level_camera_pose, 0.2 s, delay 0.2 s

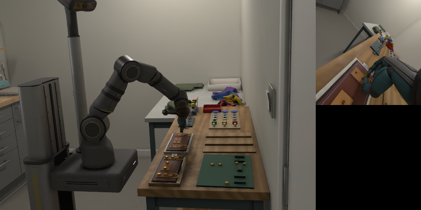R 89 512 1669, 0 100 0, 18 -1 98, 3, tips 15 27 90, 15 49 91, 5 37 57. Base. Camera 546, -1 22 98, 100 6 0
R522628667500600500518499598003t500500500i500500500m500500500 B500500500

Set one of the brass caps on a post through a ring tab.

R522630667501600500518500598000t500502499i501498499
